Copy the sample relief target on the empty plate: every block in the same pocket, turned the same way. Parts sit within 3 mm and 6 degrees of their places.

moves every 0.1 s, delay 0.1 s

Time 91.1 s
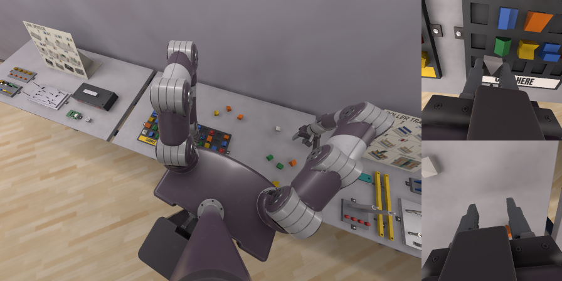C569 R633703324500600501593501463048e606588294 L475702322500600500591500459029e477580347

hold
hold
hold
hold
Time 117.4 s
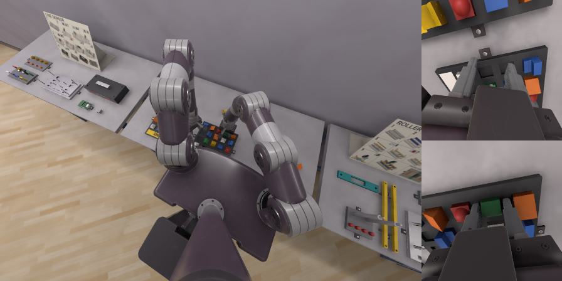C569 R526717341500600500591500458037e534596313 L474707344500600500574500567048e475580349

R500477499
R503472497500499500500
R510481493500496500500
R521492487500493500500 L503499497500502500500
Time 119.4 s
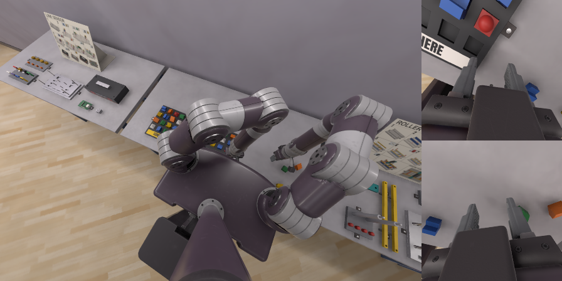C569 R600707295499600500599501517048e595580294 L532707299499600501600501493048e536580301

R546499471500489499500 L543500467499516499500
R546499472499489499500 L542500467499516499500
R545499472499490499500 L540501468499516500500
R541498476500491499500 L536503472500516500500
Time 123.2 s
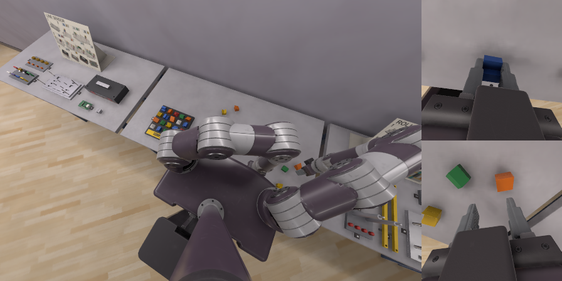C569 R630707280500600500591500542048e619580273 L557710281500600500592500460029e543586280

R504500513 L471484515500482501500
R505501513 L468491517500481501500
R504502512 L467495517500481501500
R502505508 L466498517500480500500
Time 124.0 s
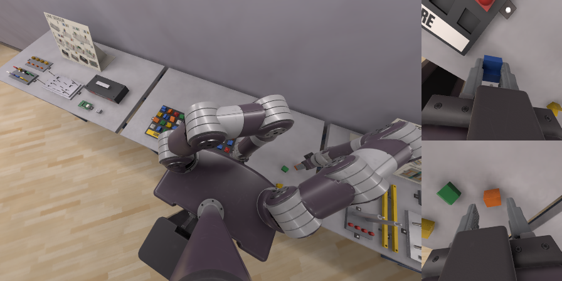C569 R634710287500600500591500542048e618584278 L532704294500600500599500514029e536577293

L466499518500480500500
L466499517500481501500
L466500517501481501500
L466500518501481500500
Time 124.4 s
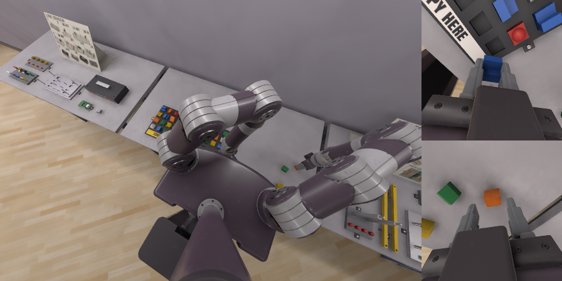C569 R634710287500600500591500542048e618584277 L519703301500600499591500541029e531578304

L466500518501480500500
L465499518501480501500
L466499518501481501500
L466500517501481501500
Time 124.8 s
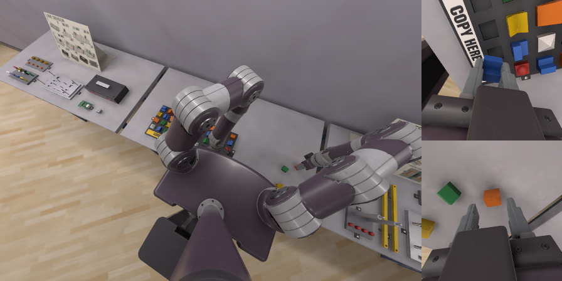C569 R634710287500600500591500542048e618584277 L505703308500600500575500566029e523580319

L466500517501481501500
L466501517501480501500
L468502517501481500500
L476503513500484500500
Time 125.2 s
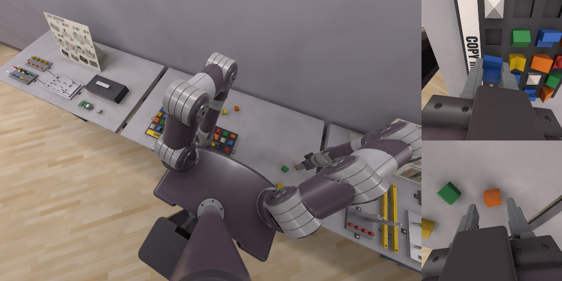C569 R634710287500600500591500542048e618584277 L493704314500600500557500582029e507581334

L484503508500488501500
L492502503501494501500
hold
hold
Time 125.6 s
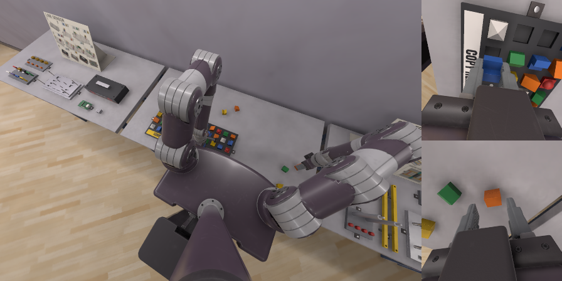C569 R634710286500600500591500542048e619584277 L486705318500600500541500591029e496582340

hold
R500506499 L499509500500499500500
R501512498500501500500 L499518500
R501516498 L499521500
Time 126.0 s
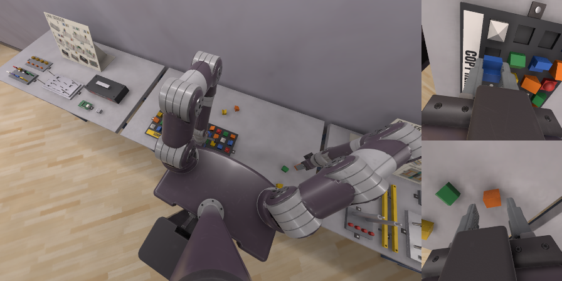C569 R634711286500600500591500542048e619585277 L486708318500600500540500592029e496584341

R501516499 L500518500
R499513499 L500514499
R499508499501500500469 L499510499
R499504499 L498507499
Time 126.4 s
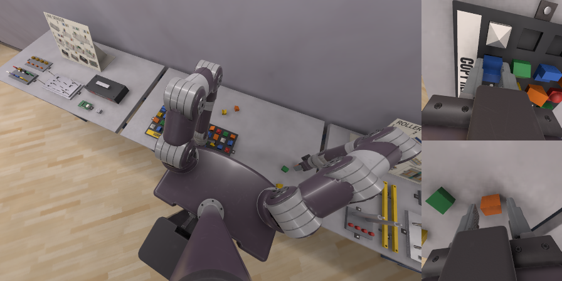C569 R634718286500600500591500541048e620592277 L486715318500600500540500592029e497593342

L499505499
L499503499
hold
hold
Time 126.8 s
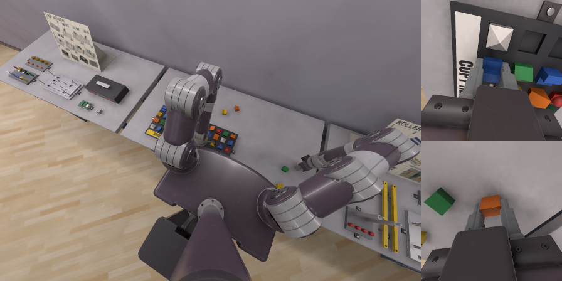C569 R635718286500600500591500541029e621593277 L486717318500600500540500592029e497595343

hold
hold
L499499500
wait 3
R499488500 L499500499500500500510
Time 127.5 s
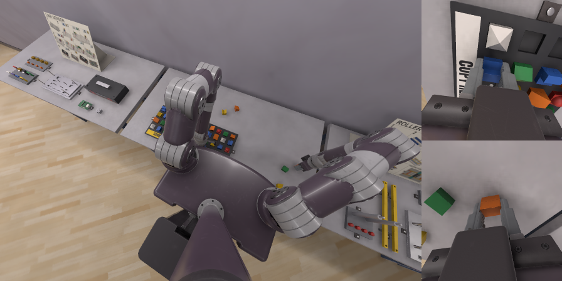C569 R635718286500600500591500541029e621593277 L486717319500600500540500592029e497595343

R498475500 L499500499500500500508
R490469501500503500500 L499499499
R479472502499506500500
R464478505500508500500 L499496500
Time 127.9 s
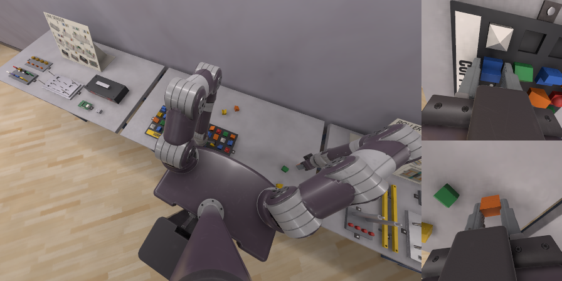C569 R633711286500600501592500540029e618585277 L486717318500600500540500592037e497595343

R452484508500509501500 L499491500
R444490509500510501500 L499481500
R443495509500511501500 L499473500
R443497509500511501500 L500479502500498500500
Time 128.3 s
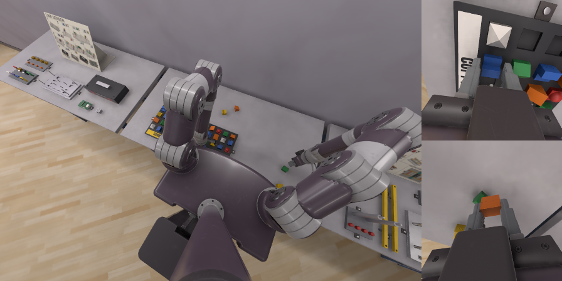C569 R615704289500600500596500527029e609576284 L486713318500600500540500592037e497591342

R443498509500510501500 L500490506500495500511
R442500509501510501500 L501496513500493500500
R442500509501510501500 L501497519500491500500
R442500509501511501500 L501498521500490500500
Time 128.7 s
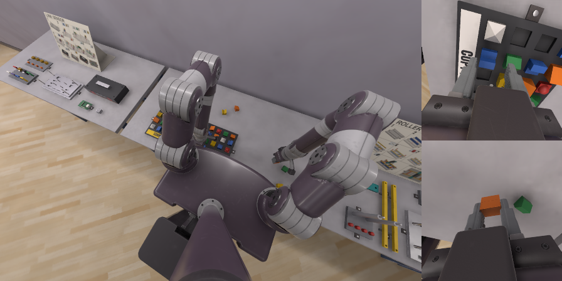C569 R592703294501600500599499512029e593576296 L487707321500600500535500594048e495584342

R442500508500511501500 L501499520500490500500
R443499508500510502500 L502499520500491499500
R443499508501510502500 L502499520500491499500
R443499509501510502500 L502499520500491500500
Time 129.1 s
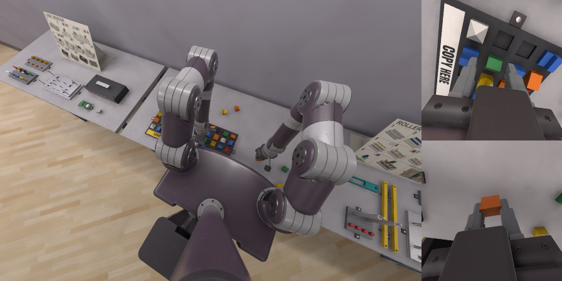C569 R569703297501600499600499497029e570576305 L487707330500600500521500598048e493581343

R443500509501510502500 L502499520500491500500
R443500509500510502500 L502499520500491500500
R443499508500511501500 L502499520500491500500
R443499508500511501500 L503499520500490500500
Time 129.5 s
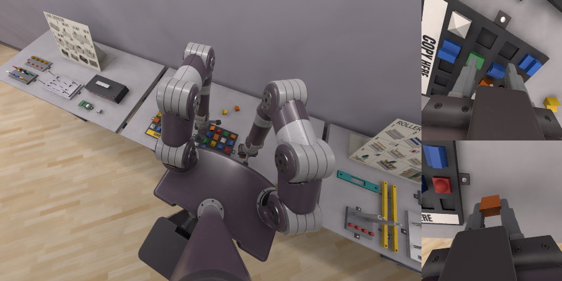C569 R546703301501600500598499482029e544576305 L488707339500600500508500600048e491580345

R444500508500510502500 L503499520501490500500
R445501508500510502500 L502499518501491500500
R450501508500510501500e463504491 L502499518500492500500e498500501
R462502506501509501500e479502496 L502499513500493500500e499500503
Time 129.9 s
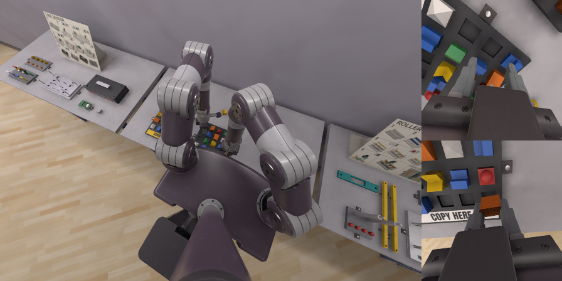C569 R522703305500600499594499467029e525576300 L489707348500600500494500600048e490579346

R476503503501507501500 L502499508500494500500
R488503500 L502499503
L501498500501499500500
R500499499500500500500
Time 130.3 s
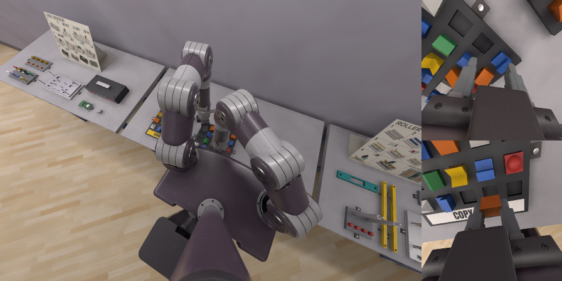C569 R511705307500600500591500458029e517579298 L490707352500600499485501599048e490580347

hold
R500499499
hold
L501499499
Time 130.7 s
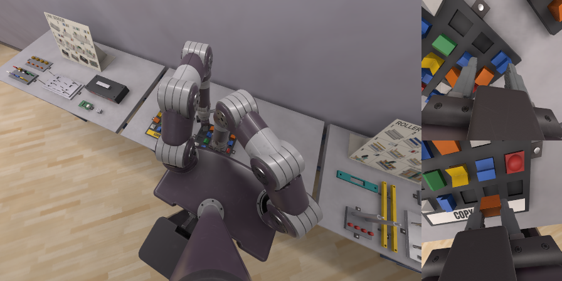C569 R511705307500600500591500458029e517579298 L490707352500600500485500599048e490580347

L501499499
hold
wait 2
R501499499 L501499499
R502500499 L502499498
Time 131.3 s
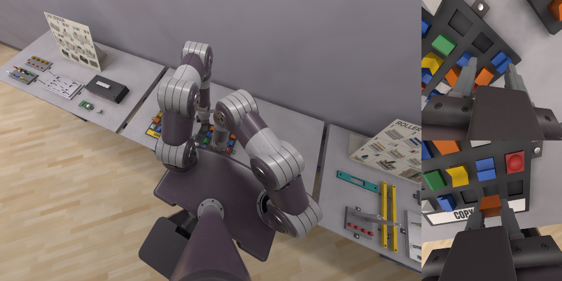C569 R511705307500600500591500458029e516579298 L490707352500600500485500599048e490580347

R502500498
hold
hold
hold
R500508500
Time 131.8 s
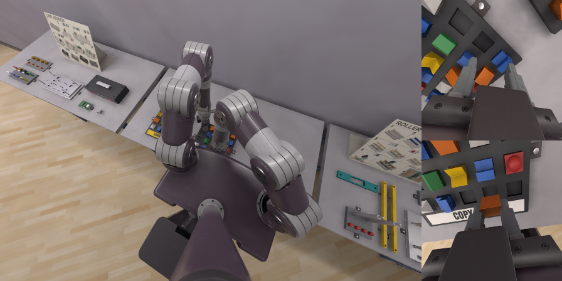C569 R511706307500600500591500458029e517579298 L490707352500600500485500599048e490580347

R500517500500499500500
R500520500
R501518500
R501515499
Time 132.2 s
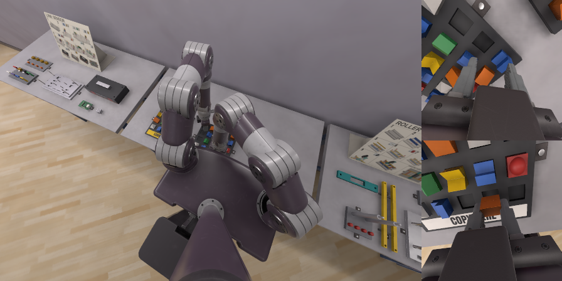C569 R511711308500600499591499458029e516584300 L490707352500600500485500599048e490580347

R500511499
R500507498
R501505499
R501502499
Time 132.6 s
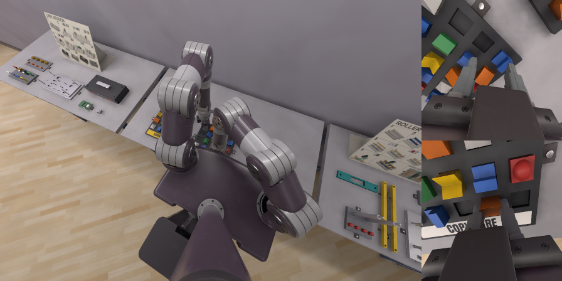C569 R511717308500600500591500458029e515590301 L490707352500600500485500599048e490580347

hold
hold
R500500499500500500510
R500500499500500500508
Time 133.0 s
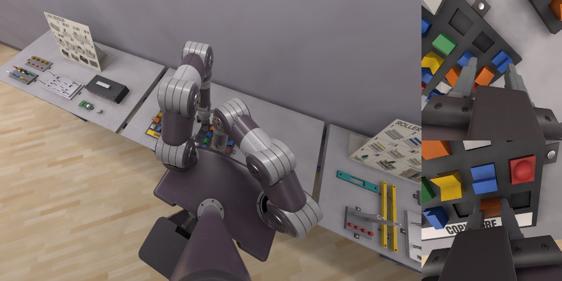C569 R511717308500600500591500458029e515590301 L490707352500600500485500599048e490580347

hold
hold
hold
R501498498
R501495498
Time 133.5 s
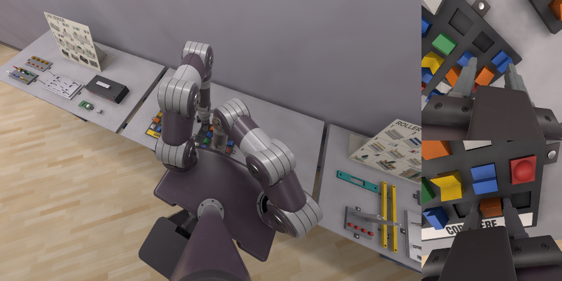C569 R511718308500600500591500458037e515591301 L490707352500600500485500599048e490580347

R500493499
R500487499
R501477499
R505476496
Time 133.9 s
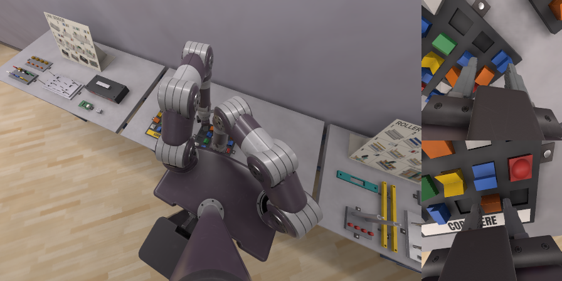C569 R511713308500600500591500458037e515588300 L490707352500600500485500599048e490580347

R512486492500499500500
R525494485500498500511
R539497478500497500500
R548498473500496500500 L504499502
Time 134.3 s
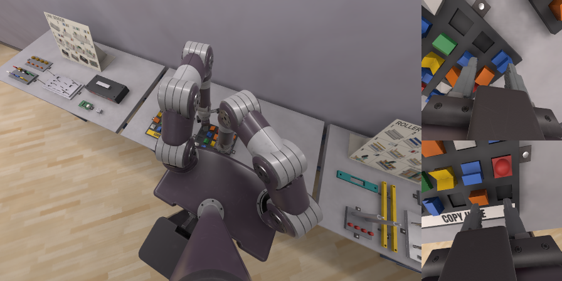C569 R519708304500600500592500460049e519581300 L490707352500600500485500599048e490580347

R550499471500496500500 L510499506500499500500
R551500470500497499500 L521498513
R551500471500497499500 L531498521500499500500
R552500471500497499500 L538499528500498500500
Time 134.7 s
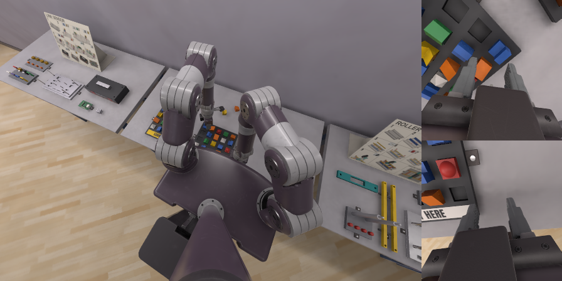C569 R539708292499600500594501465048e533581304 L496707356500600500484500599048e493581347

R552500471500497499500 L541499529
R552500471500496498500 L542499529501499500500
R552500471501496498500 L541498528501498499500
R552500470500497498500 L541498528
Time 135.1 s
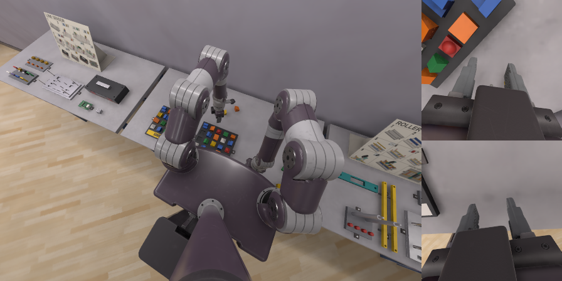C569 R557707281499600500595501470048e559585306 L510707367499600500482500598048e502584346

R552500470500497498500 L541498528500499499500
R552500469500497498500 L541499529500499499500
R552500469499497498500 L540499529500498499500
R550501470499497498500 L539500528
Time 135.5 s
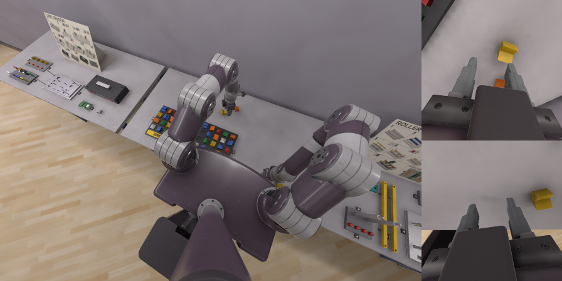C569 R580708268499600501597502475048e596587292 L529707382499600499480501598048e510591347

R549502471499497498500 L538502528501499499500e515534503
R541504476499497499500 L532504523501499499500
R529506483499497499500e531506475 L521507515e505520500
R516505491e520507495 L510506509501499499500e503523499
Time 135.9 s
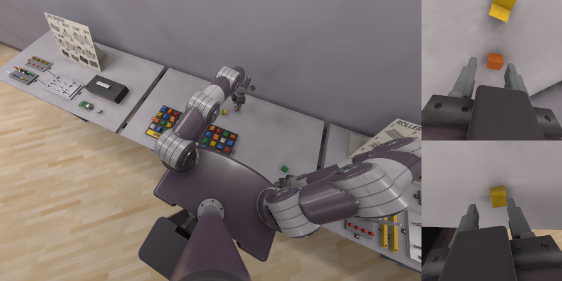C569 R598709258499600501598501479048e617585267 L544708393499600499478500598048e515605348

R506503496 L503505504e500516497
Le498506498
hold
hold
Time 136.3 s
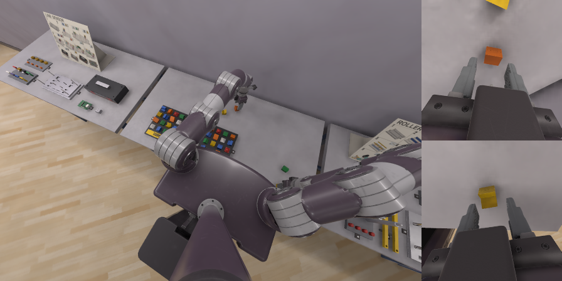C569 R601709256499600500598501480048e622586263 L546709394500600500477500597048e516610347

hold
hold
R498500501 L497500500
hold
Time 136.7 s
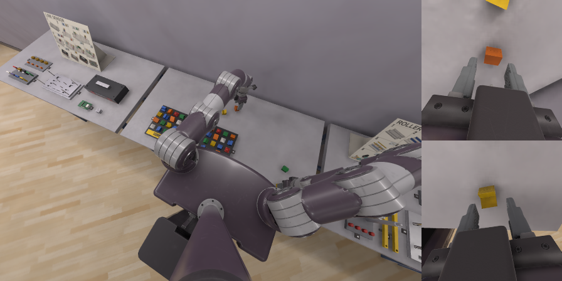C569 R601709256500600500598500480048e622586264 L546709395500600500477500597048e516610348

hold
hold
hold
L499506500
L499512501
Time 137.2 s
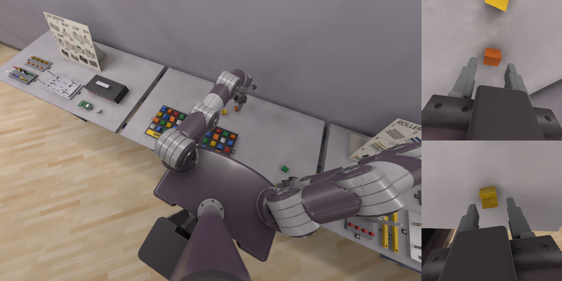C569 R601710256500600500598500480048e622586264 L546709395500600500477500597048e516610348

R499499500 L499517500
L499516500
L499513499
L499508499500501500469
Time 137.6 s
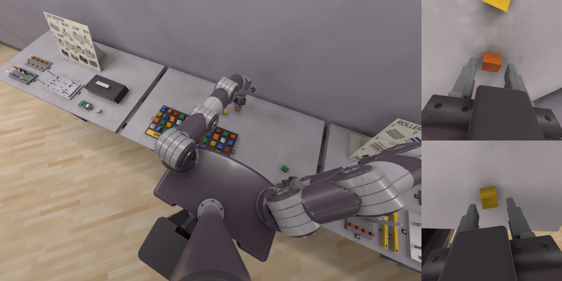C569 R601709256500600500598500480048e622586264 L546716395500600500477500597048e516618347

L499504499
hold
hold
hold
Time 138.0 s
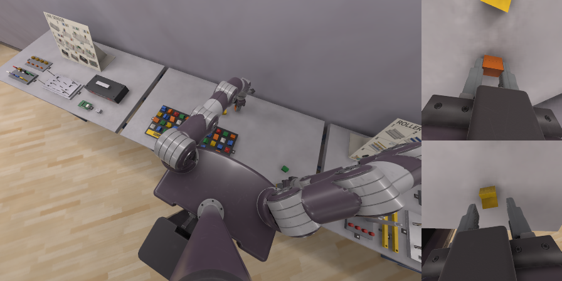C569 R601710256500600500598500480048e622586265 L546718395500600500478500598029e515621347

hold
L499488500
L498475499
L493468494500502500500
L484471486500505500500
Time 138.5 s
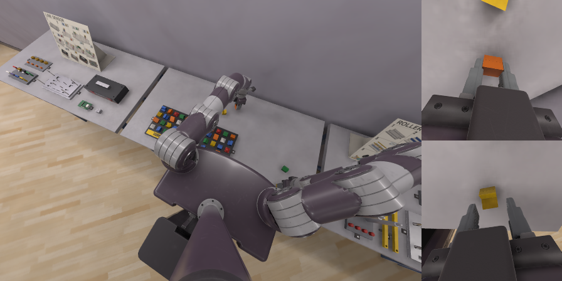C569 R601710256500600500598500480048e622586264 L546712395500600500478500598029e516615347

L473476476500508500500
L463482468500510500500
L458489463499511501500
L457494462499511501500
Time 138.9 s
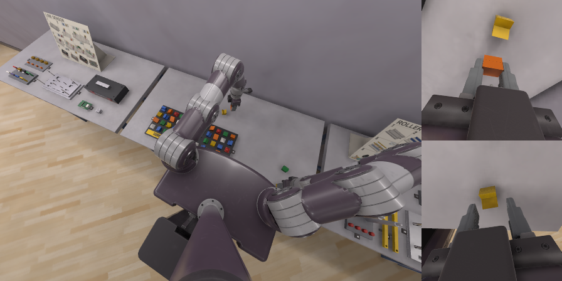C569 R601710256500600500598500480048e622586264 L534704384501600501490499600029e513592348

L457497461499511501500
L456499461499511501500
L456500462499511501500
L456500462499511501500
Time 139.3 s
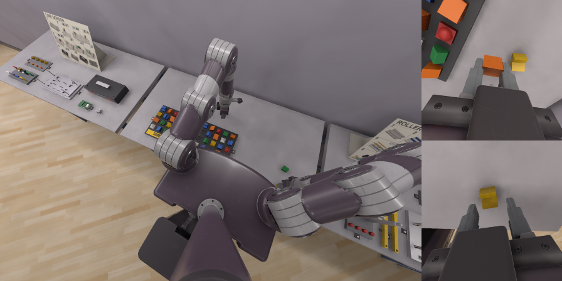C569 R601710256500600500598500480048e622586265 L517703368500600501506499600029e508580348

L457499462499511500500
L457499461500511500500
L458500462500511500500
L457501463499510501500
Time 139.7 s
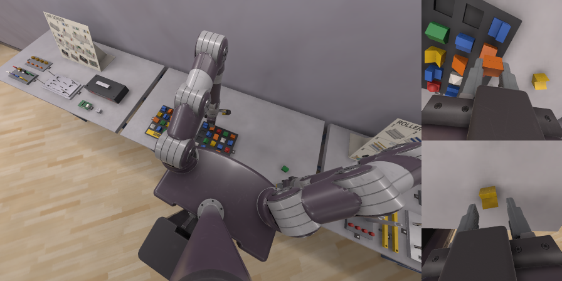C569 R601709256500600500598500480048e622586265 L499703352501600501522499597029e500576350

L458501463499510501500
L460502465500511501500
L470503474500509501500
L481503483500506501500
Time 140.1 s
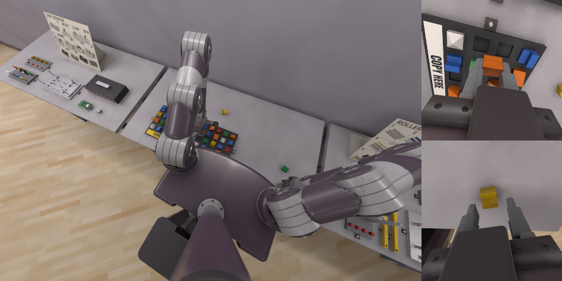C569 R601709256500600500598500480048e622586265 L483703338501600500537500593029e489578355

L491502491500504501500
hold
hold
hold
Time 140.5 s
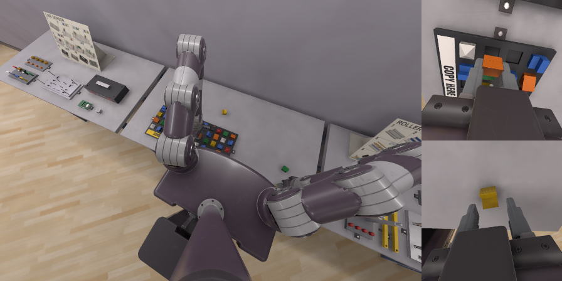C569 R601709256500600500598500480048e622586265 L480704335500600500541500591029e484581357

R498506501 L499509500500499500500
R497513504 L498518499
R497518504500499500500 L499521499
R498517502 L499518500
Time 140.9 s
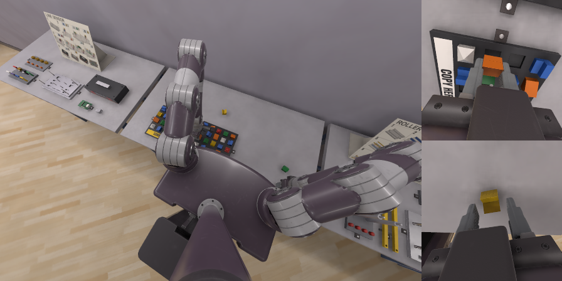C569 R600713258500600500598500480048e623589267 L480709335500600500541500591029e484585358

R499513500 L499514500
R499508499500500499469 L499510499
R499504498 L500507498
L499506499
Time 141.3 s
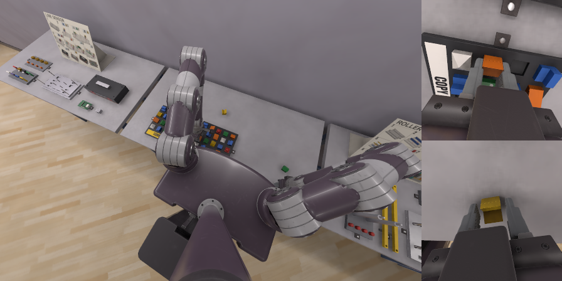C569 R600718258500600500598500481045e623596268 L480715335500600500541500591029e484592360

R500500500
hold
hold
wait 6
R500488500 L499500500500500500510
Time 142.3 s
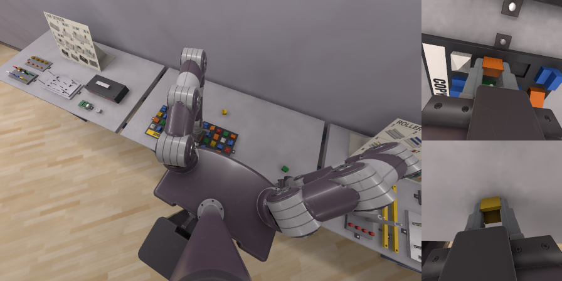C569 R600719258500600500598500481029e623596268 L480716335500600500541500591029e484594360

R499476500 L499499500500500500508
R492471503500501500500 L499499499
R483473507500502501500 L499498499
R471478515500503501500 L499496499
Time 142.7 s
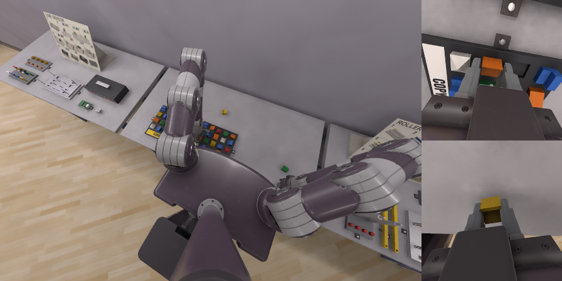C569 R599711258501600500598499481029e621588269 L480716335500600500541500591037e484594360

R462484521500503501500 L499491500
R456491524501503500500 L499482500
R454495524501503501500 L500475501
R454498524501504501500 L506480506500497500500
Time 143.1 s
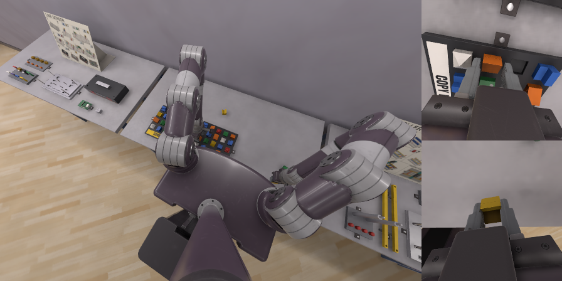C569 R586704266501600499597499476029e606583287 L480712335500600500541500591037e484589359

R454499524501504501500 L513490514500494500511
R454499524501503502500 L523496526500492500500
R455499524501503502500 L532497537500491500500
R456499524501503502500 L537497542500490499500
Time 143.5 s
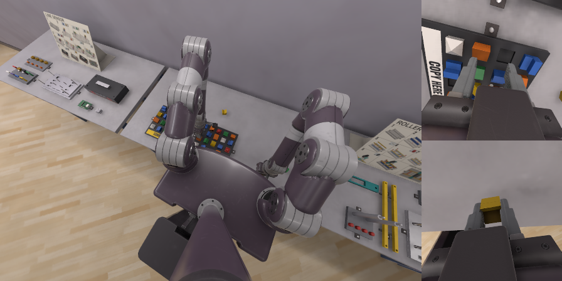C569 R567704277501600499596499471029e575583305 L485707341500600500534500594048e490581356

R455499524501503502500 L538498542500490499500
R455499524500504501500 L537498542500490499500
R455499523500504501500 L537498543500490499500
R455499524500503501500 L537499543501490500500
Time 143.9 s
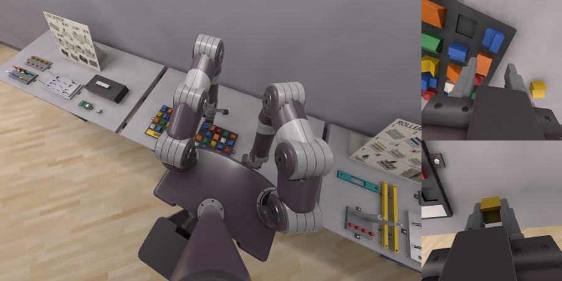C569 R549704287501600500594499466029e546579307 L501706359500600499519501598048e499580352

R456500524500503501500 L538499542501490500500
R457501523500504501500 L537501541501490499500
R460501522501504502500 L534502538501490499500
R469501516 L525505528501491499500
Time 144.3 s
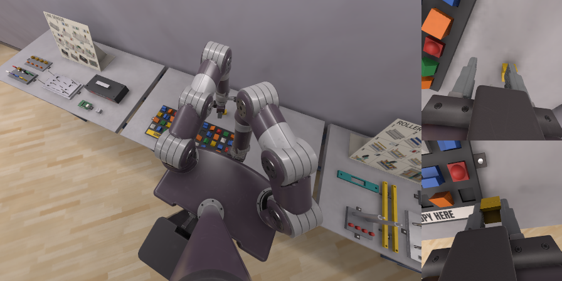C569 R531704297501600500592499461029e528577303 L516707378499600499505501600048e505586352

R481502510500502501500 L516506517501494499500
R491502504 L508504507501497499500
hold
hold
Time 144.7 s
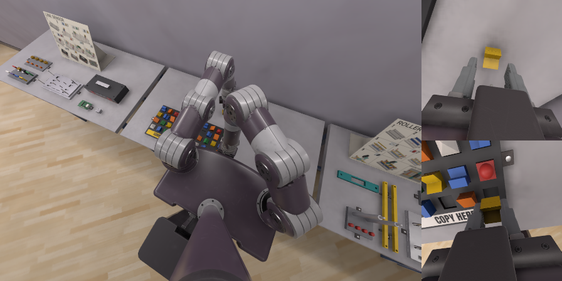C569 R522705302500600500591500458029e523578301 L524709386500600500495500600048e508593352

L500499499
hold
hold
hold
L501499498
